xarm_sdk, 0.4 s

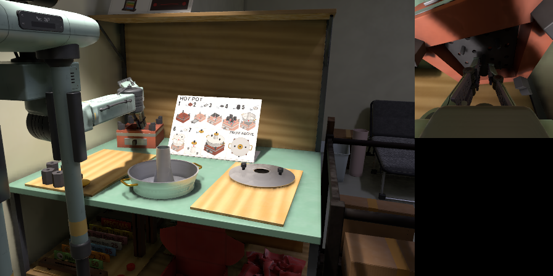R 1015 107 862, 49 -4 -87, 8 100 0, 15. Base. Camera -589 -667 1242, 94 24 -25, 25 -97 1
arm.set_servo_cartesian([1015.0, 107.3, 861.5, -179.9, 29.2, 175.4])
arm.set_gripper_position(106)
base.move(0.0, 0.0, 0.0)

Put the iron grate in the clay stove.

arm.set_servo_cartesian([1015.0, 107.3, 861.5, -179.9, 29.3, 175.4])
arm.set_gripper_position(228)
base.move(0.1, 0.0, 0.0)
